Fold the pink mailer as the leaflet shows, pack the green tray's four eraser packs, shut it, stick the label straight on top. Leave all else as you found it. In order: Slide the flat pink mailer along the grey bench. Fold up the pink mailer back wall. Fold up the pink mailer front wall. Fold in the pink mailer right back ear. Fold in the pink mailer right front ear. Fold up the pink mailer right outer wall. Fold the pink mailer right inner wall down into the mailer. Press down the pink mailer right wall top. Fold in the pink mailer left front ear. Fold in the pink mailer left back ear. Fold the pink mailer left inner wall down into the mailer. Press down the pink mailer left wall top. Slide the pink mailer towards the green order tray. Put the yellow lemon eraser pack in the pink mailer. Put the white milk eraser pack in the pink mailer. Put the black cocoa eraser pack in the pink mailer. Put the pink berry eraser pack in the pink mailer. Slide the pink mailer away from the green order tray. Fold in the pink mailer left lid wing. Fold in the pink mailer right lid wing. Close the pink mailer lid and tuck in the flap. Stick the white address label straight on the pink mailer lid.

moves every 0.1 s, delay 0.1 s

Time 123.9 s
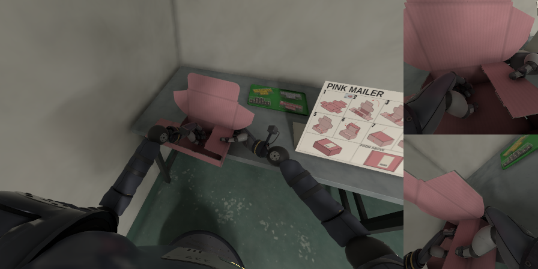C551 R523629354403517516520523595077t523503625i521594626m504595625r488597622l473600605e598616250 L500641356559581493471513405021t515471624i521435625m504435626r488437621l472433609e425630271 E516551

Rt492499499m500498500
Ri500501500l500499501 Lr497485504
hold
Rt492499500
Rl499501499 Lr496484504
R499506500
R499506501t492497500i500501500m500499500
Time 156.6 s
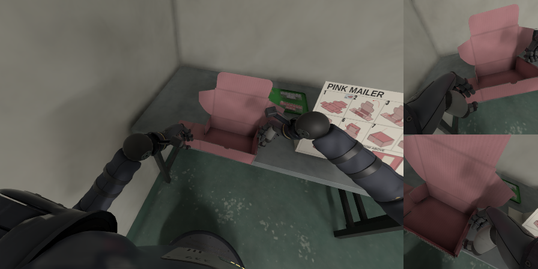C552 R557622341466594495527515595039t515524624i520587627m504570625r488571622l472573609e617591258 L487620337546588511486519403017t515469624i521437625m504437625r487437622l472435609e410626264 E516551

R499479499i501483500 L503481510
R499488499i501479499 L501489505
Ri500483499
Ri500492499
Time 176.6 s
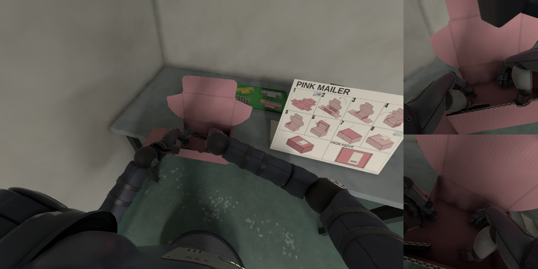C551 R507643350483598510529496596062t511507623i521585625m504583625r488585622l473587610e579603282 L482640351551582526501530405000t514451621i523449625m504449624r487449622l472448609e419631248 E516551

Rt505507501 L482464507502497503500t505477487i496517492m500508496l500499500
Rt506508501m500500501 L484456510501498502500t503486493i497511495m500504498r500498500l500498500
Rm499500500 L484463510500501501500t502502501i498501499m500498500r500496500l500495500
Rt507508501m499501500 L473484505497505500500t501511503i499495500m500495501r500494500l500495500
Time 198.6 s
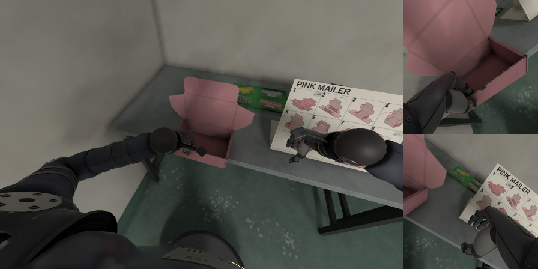C552 R576612321490599503528500596046t514516624i521577625m503578625r488578622l473580609e633566240 L486632335500600500467500406000t515463625i521448626m504448626r487448622l472446610e400604297 E516551

L497500520t504467483i498516492m501507495r501504498
L496500525t505463480i498516492m501507496r502507497
L495500531
L494500537t504464481m500505497r501505498l501502499e501491510
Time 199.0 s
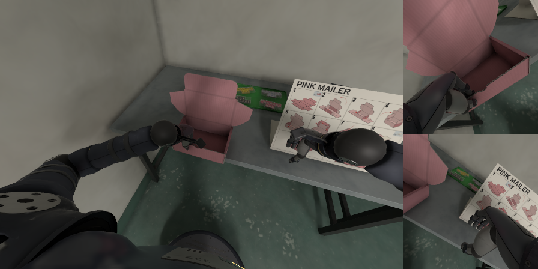C552 R576612321490599503528500596046t514516624i521577625m503578625r488578622l473580609e633566240 L485632343500600500467500405000t516463625i524451625m505450624r487450622l472450610e400602299 E516551

L494500543500499500500i496519491m500506497r501505497
L493500546t503466482i496520490
L493499547
L493499546
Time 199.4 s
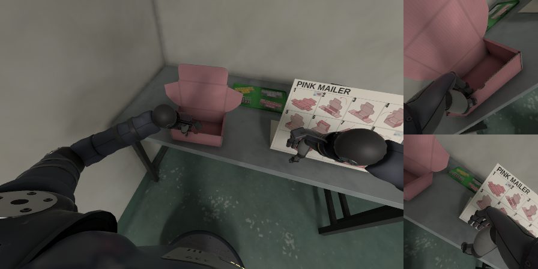C552 R576612321490599503528499596046t514516624i521577625m503578625r488578622l473580609e633566240 L482632360500600500468500405000t516461624i521448626m504449624r488452622l473452609e402599304 E516551

L493500546
L494500546501499500500
L493500547
L493499547
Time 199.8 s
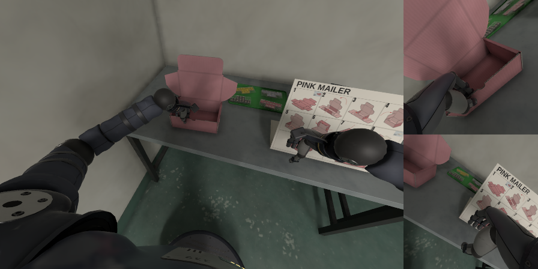C552 R576612321490599503528499596046t514516624i521577625m503578625r488578622l473580609e633566240 L479632380500600500468500405000t516461624i522448626m504450624r488452622l473452609e408597310 E516551

L493499546500499500500
L493500546
L493500546501499500500
L494500546
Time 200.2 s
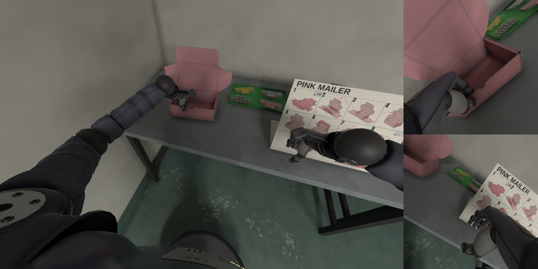C552 R576612321490599503528499596046t514516624i521577625m503578625r488578622l473580609e633566240 L476632401500600499469499405000t516461624i522448626m504450624r488452621l473452609e417594317 E516551

L494500542
L495499536t502467482m500505497
L496499528501499501500
L497500520t501474488i498516493m500504498r501503498
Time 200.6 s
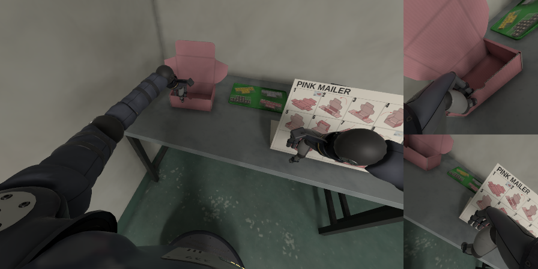C552 R576612321490599503528499596046t514516624i521577625m503578625r488578622l473580609e633566240 L474632419500600500470500405000t516461624i522448626m504450624r488452621l473452609e430588325 E516551

L498500510t500491497i499505498m500501500r500501499
Lt500501500i501499500m500499500r500499500l500499500
Lt501502500i502498500m500498500r500498500l500498500
Lt501503500i501497500m500497500r500497500l500496500
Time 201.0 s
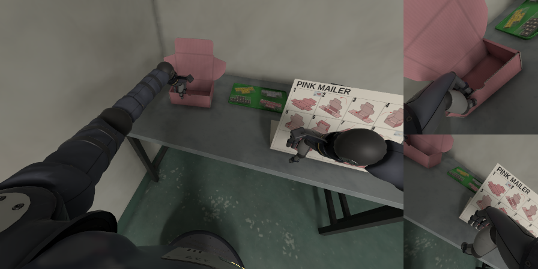C552 R576612321490599503528500596046t514516624i521577625m503578625r488578622l473580609e633566240 L473632424500600500470500405000t515462624i521447626m504449625r488451621l473452609e435584327 E516551

Lt500503500i500496500m501496500r500496500l499495500
Lt500511500i500487500m500487501r500483501l498483501
L500500500t499509500i500487500m500487501r500485500l499486501
Li499491500r500490500l500489500
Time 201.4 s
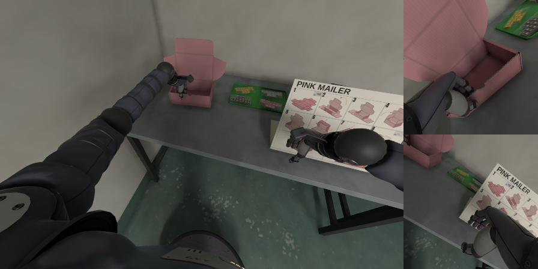C552 R576612321490599503528500596046t514516624i521577625m503578625r488578622l473580609e633566240 L473632424500600500470500404010t516467624i522441626m504443625r488444622l472445609e435584327 E516551

Li499497499r500495500l501493499
Lr500498500
hold
L500498500t500503500i500497500m500497500r500497500l500496500
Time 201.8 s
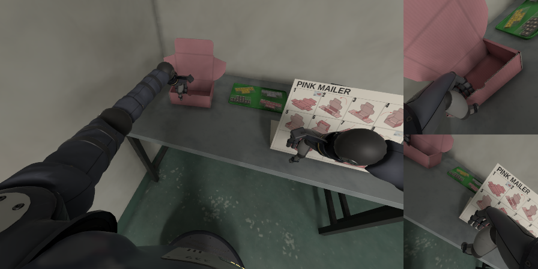C552 R576612321490599503528500596046t514516624i521577625m503578625r488578622l473580609e633566240 L473632424500600500470500404026t515474624i521433625m504433625r488433622l473431609e435584327 E516551

L500489500
L500478500t500504500i500496500m500496500r500496500l500496500
L500469500t500504500i500497500m500496500r500497500l500497500
L499466500e494485504
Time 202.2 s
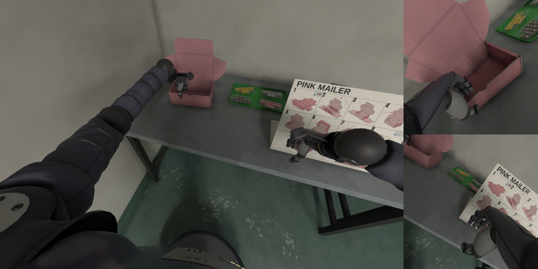C552 R576612321490599503528500596046t514516624i521577625m503578625r488578622l473580609e633566240 L473629424500600500470500404031t515476624i521430625m504431625r488430622l473428609e434583328 E516551

L499477500m500499500
L500492499r500499500
hold
hold
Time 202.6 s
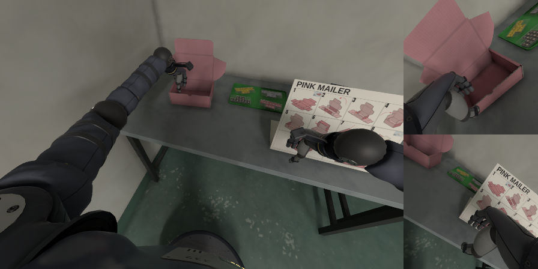C552 R576612321490599503528499596046t514516624i521577625m503578625r488578622l473580609e633566240 L473618424500600501470500404037t515479624i521428625m504427625r487427622l473425609e433579329 E516551

hold
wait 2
Lt500501500i500498501m500499500
Lt500508501i501490502m500494501r500506498l500501500
Lt500519502i502478502m501483502r501520486l502514496
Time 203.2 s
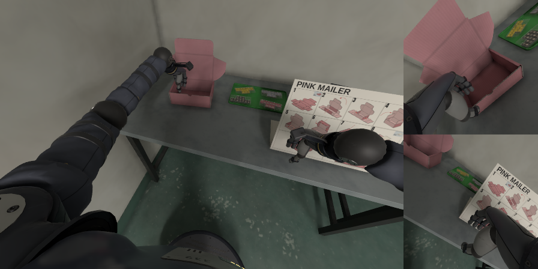C552 R576612321490599503528500596046t514516624i521577625m503578625r488578622l473580609e633566240 L473618424500600500470500404038t515480624i521426626m504427626r487427622l473425609e433579329 E516551

Lt500527500i502475500m502474501r502531467l506532480
Lt500525498i502478497m502473499r502526453l506533462
Li501487497r502512461l504519458
Lr501502478l501505474
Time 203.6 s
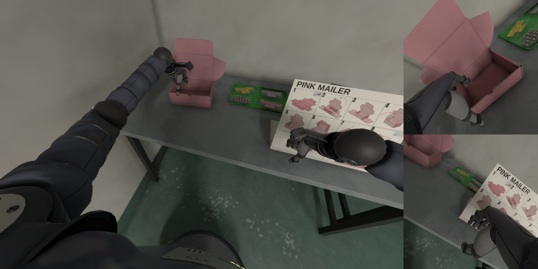C552 R576612321490599503528500596046t514516624i521577625m503578625r488578622l473580609e633566240 L473618424500600500470500404094t515508624i523398626m506399627r490460580l479460580e433579329 E516551

hold
Ll500500498
Lr500500499l500500498
hold
L496497493500498499500t500498501i500501500m500502499l500500498
L488492476500493499500
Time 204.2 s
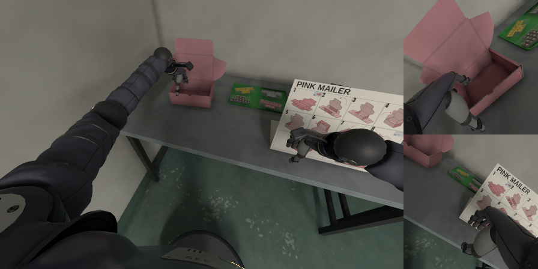C552 R576612321490599503528500596046t514516624i521577625m503578625r488578622l473580609e633566240 L473618424500600500470500404096t515512623i523396625m506394626r490460567l479461562e433579329 E516551

L481488462500489500500t500495502i500503501m500504500l500499498
L478487457500488500500t500493502i500499500m500501501r500499499
L479487457499488500500t500495500m500503500
L480487458499488500500t500497500i501501499m500505500
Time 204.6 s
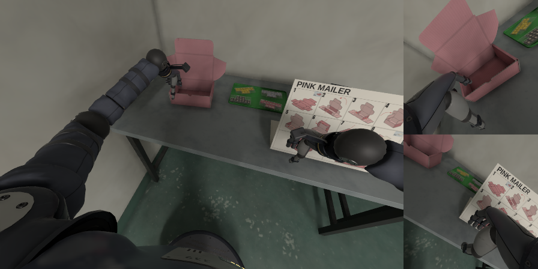C552 R576612321490599503528500596046t514516624i521577625m503578625r488578622l473580609e634566240 L467614411500600501484501401094t515507624i523400626m506397625r490460566l478461560e417585322 E516551

L481487458499488500500t500497500i500502500m500504500e467499482
L479487458499488500500t500497500i500501499m500505500e469496482
L479487458499488500500t500496500i500505499m500505500e471495482
L479487458499488500500t500497500i501503498
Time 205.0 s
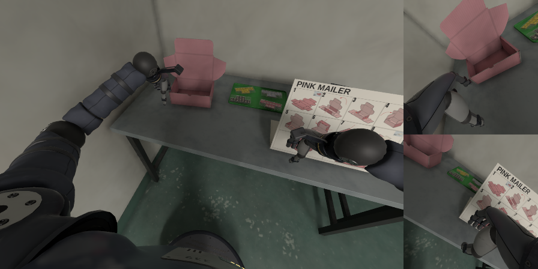C552 R576612321490599503528500596046t514516624i521577625m503578625r488578622l473580609e633566240 L458608393500600501501501400084t515503625i523405627m506402625r490459566l478460559e402585314 E516551

L484490466499490500500t500498500i500497499m500501500
L492495482t500485500i500498500m500508499r500500499l501500499
L498498495t500499500i500499499m500501500r500501500l501500500
Lt500489501i500508500m500506500r500500499l500500499
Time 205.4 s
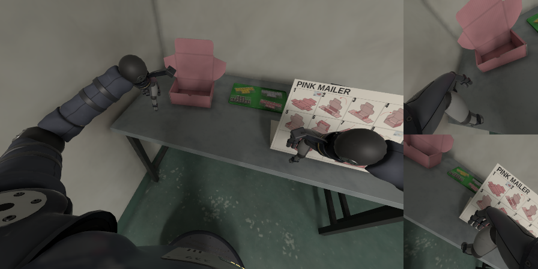C551 R576612321490599503528499596046t514516624i521577625m503578625r488578622l473580609e634566241 L451604379500600501515501401077t515497625i523404626m506407625r490459566l479460559e394583308 E516551

Lt500506500i500502499m501498501r500500501l500501501
Lt500505499 B502500497
Lm500497500l500500501 B508500488
B517500475
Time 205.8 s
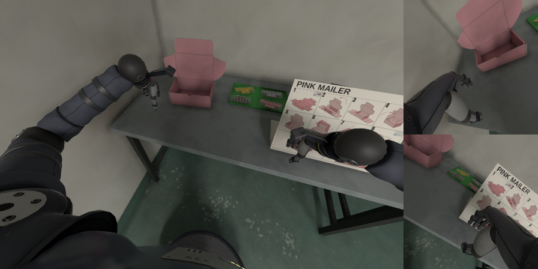C552 R576612321490599503528499596046t514516624i521577625m503578625r488578622l473580609e634566240 L451604379500600500515500401072t515495625i523408626m507409626r490460566l479461560e394583308 E516551

L502502503 B526499460
R503502502 L503502503 B534498447
B541498437
L503499500 B546497432
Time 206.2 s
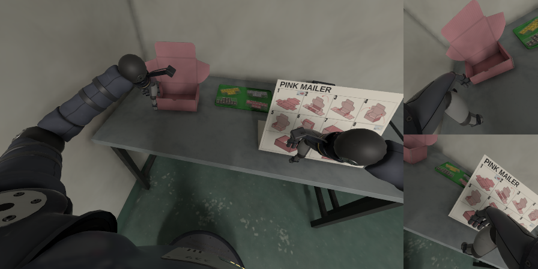C552 R576612321491600503528499596046t514516624i521577625m503578625r488578622l473580609e634566240 L452604379501600500515500401076t515499624i523408626m506408625r490460566l479461560e395583308 E516551

B549497427
R501500500 B550496425
B550497427
R501500499 B547497431
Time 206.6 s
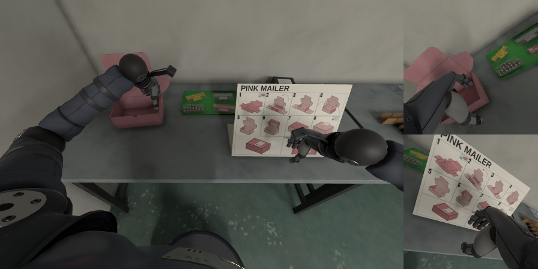C552 R576612321490599503528500596046t514516624i521577625m503578625r488578622l473580609e634566240 L452604379500600500515500401076t515499624i523408626m506408625r490460566l479461560e395583308 E516551

B542497438
L499499499 B536498446
B528498459
R499499499 L498499498500500500500 B519499472
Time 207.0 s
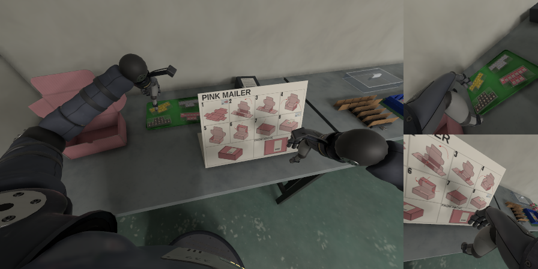C552 R576612320490599503528500596046t514516624i521577625m503578625r488578622l473580609e633566239 L452604379500600500515500401076t515499624i523408626m506408625r490460566l479461560e394583308 E516551

B510499486
R497498499 L497499497
L497499498
hold
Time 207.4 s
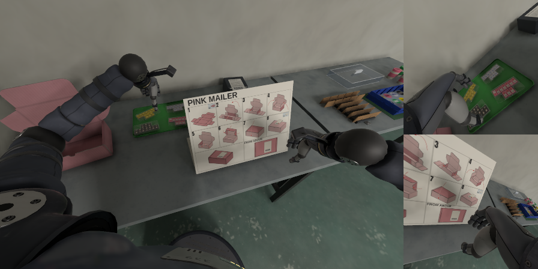C552 R576612321490599503528500596046t514516624i521577625m503578625r488578622l473580609e633566240 L451604379500600500515500401076t515499624i523408625m506408625r490460566l479461560e394583308 E516551

hold
hold
hold
hold
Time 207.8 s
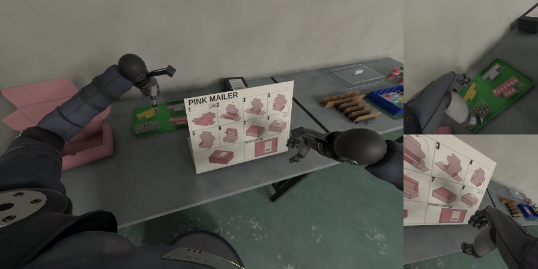C552 R576612321490599503528500596046t514516624i521577625m503578625r488578622l473580609e633566240 L451604379500600500515500401076t515499624i523408626m506408625r490460566l479461560e394583308 E516551

hold
E511497
E536490
E567481
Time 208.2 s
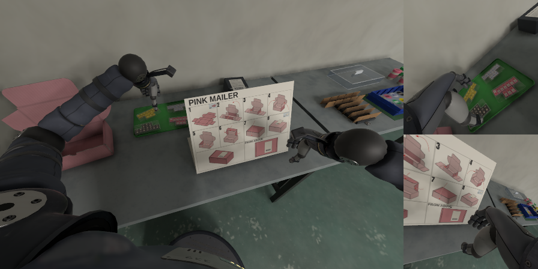C552 R576612321490599503529499596046t514516624i521577625m503578625r488578622l473580609e634566240 L452604379500600500514500401076t515499624i523408626m506408625r490460566l479461560e394583308 E517551

E590475
E594474
E575479
hold
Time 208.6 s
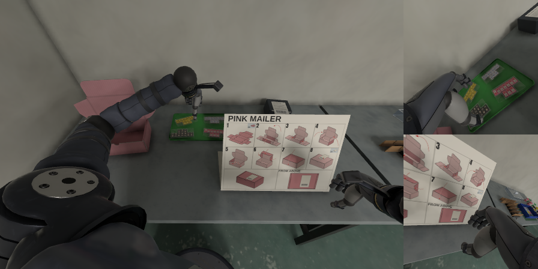C547 R597614296492599506554500584046t514516624i521577625m503578625r488578622l473580609e631567202 L494606386500600500487500401076t515499624i523408626m506408625r490460566l479461560e419584333 E532546

hold
hold
hold
hold
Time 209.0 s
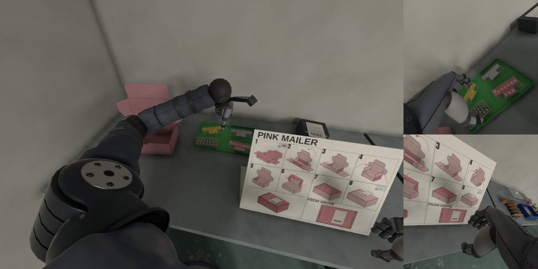C544 R609615274493599507570500572046t514516624i521577625m503578625r488578622l473580609e622568175 L526607383500600500467500406076t515499624i523408626m506408625r490460566l479461560e442586347 E544543

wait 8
L499499500
hold
hold
hold
L494512512500493500500t500499500i500501500m500501500
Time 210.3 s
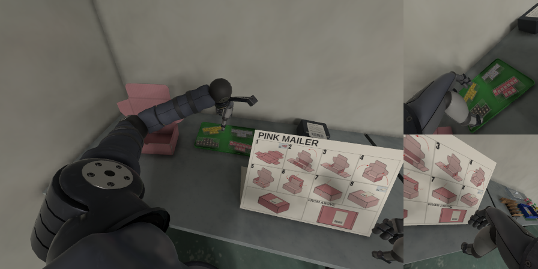C544 R609615273493599507570500572046t514516624i521577625m503578625r488578622l473580609e622568175 L526606383500600500467500406076t515499624i523408626m506408625r490460566l479461560e442585347 E544543

L489523525500486500500t500498500i500499500m501500500
L486528531500483500500t500493501i500502500m500502500r500500499l500500499
L486527531500483500500t500498500m500502500r499500500l501500500
L486527530501483500500t500495500
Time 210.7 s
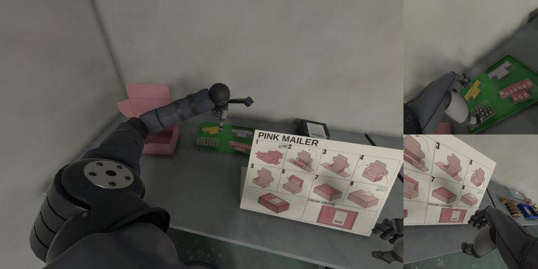C544 R609615273493599507570500572046t514516624i521577625m503578625r488578622l473580609e622568175 L522614391500600499483500402074t515496624i523408626m507408625r490460566l478461560e442588346 E544543

L487527530501483500500t500501500i500502500m500502500
L487527531501483500500
L487525529500485500500
L492516517500490500500
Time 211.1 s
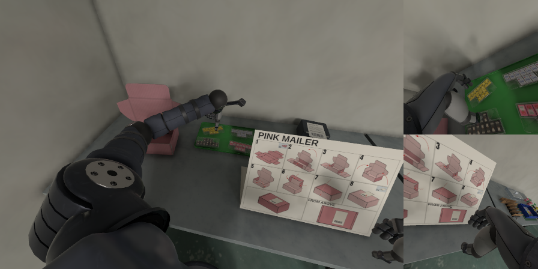C544 R609615273493599508570499572046t514516624i521577625m503578625r488578622l473580609e622568175 L517625403500600500505500400069t515494624i523410625m506410625r490460566l479461560e446591345 E544543

L497505505
L500499500
hold
hold
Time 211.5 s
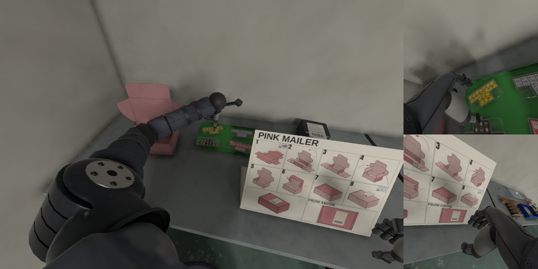C544 R609615273493599507570500572046t514516624i521577625m503578625r488578622l473580609e622568175 L514630409500600500517500401070t515495625i523411625m506411625r490460566l479461560e448593345 E544543

hold
hold
hold
L505509510
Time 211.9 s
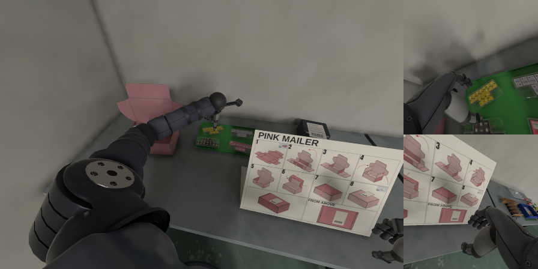C544 R609615273493599507570500572046t514516624i521577625m503578625r488578622l473580609e622568175 L514630409500600500517500401070t515495625i523411625m506411625r490460566l479461560e448593345 E544543

L509519518501499500500
L508520514
L503517505
L499516500
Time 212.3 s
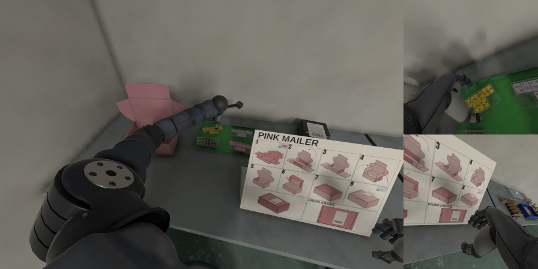C544 R609615273493599507570500572046t514516624i521577625m503578625r488578622l473580609e622568175 L517637414500600500517500402069t515495625i523411625m506411625r490460566l479461560e453594344 E544543

L499518499500500500500
L500517500e501502499
L501513500
L500507500
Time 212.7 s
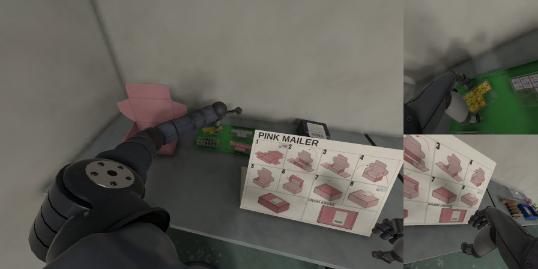C544 R609615273493599507570500572046t514516624i521577625m503578625r488578622l473580609e622568175 L517644414500600500517500402069t515495625i523411625m506411625r490460566l479461560e454596344 E544543

L500504500
hold
hold
Lt500497500i500504500m500504500
Lt500496500m500505500
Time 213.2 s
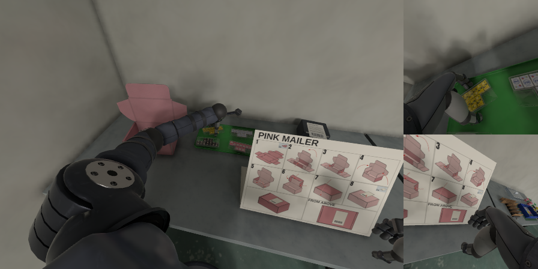C544 R609615273493599507570500572046t514516624i521577625m503578625r488578622l473580609e622568175 L517646414500600500517500402069t515495625i523411625m506411625r490460566l479461560e454597343 E544543

Li500505500m500505500
Lt500496500i500505500m500505500
Li500505500m500505500
Lt500501500i500505500m500505500
Lt500496500i500501500m500502500l500500499
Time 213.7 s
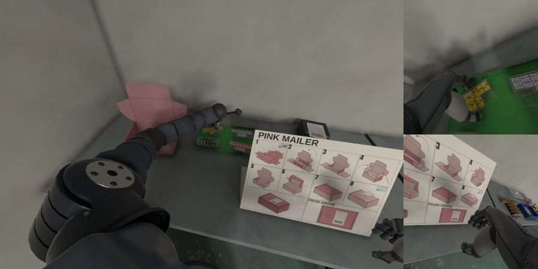C544 R609615273493599507570500572046t514516624i521577625m503578625r488578622l473580609e622568175 L517646414500600500517500402060t515492625i523417625m506417626r490460566l479461560e454597343 E544543

Lt501489500i500503500m500503499r500500497l500500498
Lt501482499i500504500m500504499l500500497
Lt501484499m500505499
Li500508499m500508498r500500497l501499497
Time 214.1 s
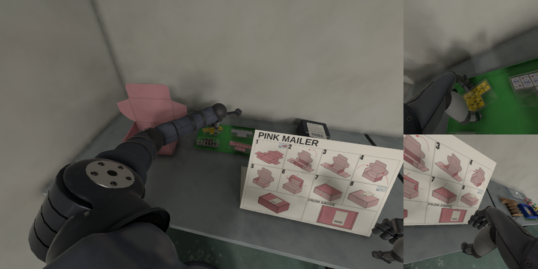C544 R609615273493599507570500572046t514516624i521577625m503578625r488578622l473580609e622568175 L517646414500600500517500402058t515490625i524418626m506418625r490460564l479461558e454597344 E544543

hold
Li499508499r500500497l501499498
L500498500r500499497l500500498
L501486501500501500500
L500473500500502500500m500507499r500499497l500500498
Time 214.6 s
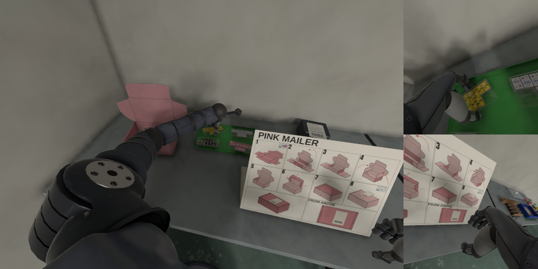C544 R609615273493599507570500572046t514516624i521577625m503578625r488578622l473580609e622568175 L517646414500600500517500402057t515490625i524418625m506418625r490460561l479460555e454597344 E544543

L493466490500503500500
L485467476500503500500
L477472467500503500500r500499498l500499498
L472477464500504500500
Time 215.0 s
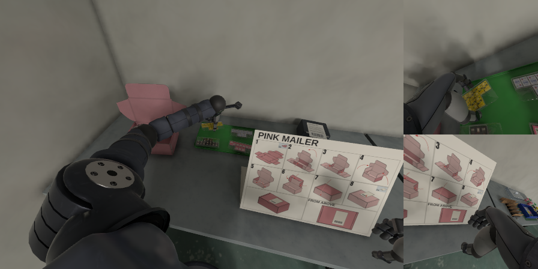C544 R609615273493599507570500572046t514516624i521577625m503578625r488578622l473580609e622568175 L514633410500600500514500401057t515490625i523418625m507418625r490459557l478460552e447593344 E544543

L468481465500504500500
L465484468499503500500e451473491
L461486470499503500500
L458488472499504500500
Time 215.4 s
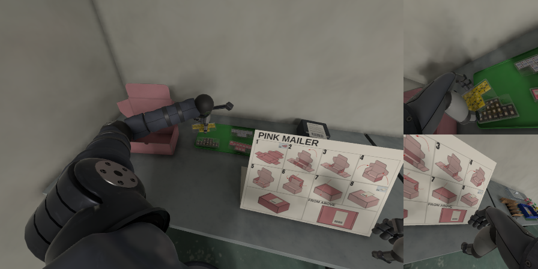C544 R609615273493599507570500572046t514516624i521577625m503578625r488578622l473580609e622568175 L501624395500600501509501400057t515490625i523418625m507418625r490458556l478459551e427585341 E544543

L455491479499504500500
L453494487499504500500
L452497495499504500500
L451499501499504500500
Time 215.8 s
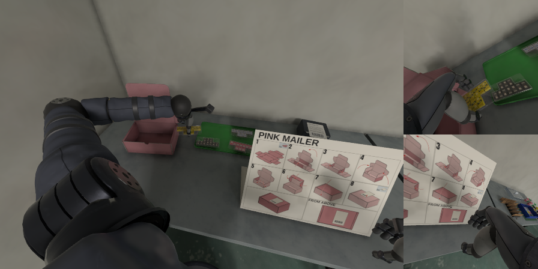C544 R609614273493599507570500572046t514516624i521577625m503578625r488578622l473580609e622568175 L482620387500600501503501400057t515490625i523418625m507418625r490458556l478459551e407558334 E544543

L450500504500503500500
L449501506500503500500
L449501507500504500500
L449501507500504500500
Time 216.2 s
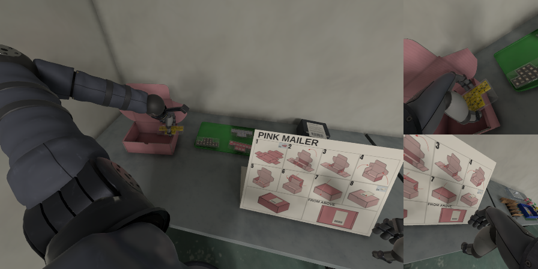C544 R609615273493599507570500572046t514516624i521577625m503578625r488578622l473580609e622568175 L463620387500600501498501400057t515490625i523418625m507418625r490458556l478459551e404528324 E544543

L450502506500503500500
L454501506500503500500
L472500504500502501500
L490500501
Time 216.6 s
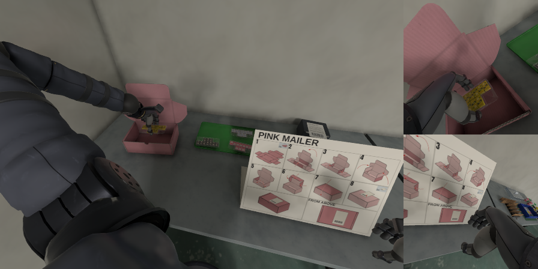C544 R609614273493599507570500572046t514516624i521577625m503578625r488578622l473580609e622568175 L441621390501600500493501400057t515490625i523418625m507418625r490458556l478459551e404518317 E544543

hold
hold
hold
hold
